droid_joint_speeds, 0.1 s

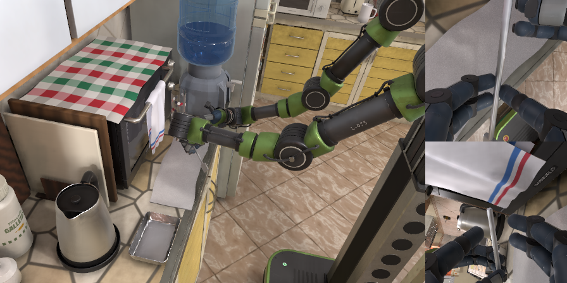R joints 6 19 44 126 -84 27, 675 -90 158, 73 67 -14, 19 -39 -90, 26, tips 0 -22 145, 12 21 147, -12 21 147. L joints -10 34 54 52 -101 49, 645 -18 129, 17 -40 -90, -74 -66 15, 2, tips 0 11 145, 12 -8 146, -12 -9 146. Torso joints 816. Camera 445 925 939, 11 -77 -63, -98 -20 8

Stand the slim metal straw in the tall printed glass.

[-0.06, 0.16, -0.27, 0.05, -0.02, -0.13, 0.79, 0.000, 0.000, 0.000, 0.000, 0.000, 0.000, 0.000, 0.000, 0.000, 0.00, 0.00, 0.00, 0.00, 0.00, 0.00, 1.00, 0.000, 0.000, 0.000, 0.000, 0.000, 0.000, 0.000, 0.000, 0.000, 0.000]
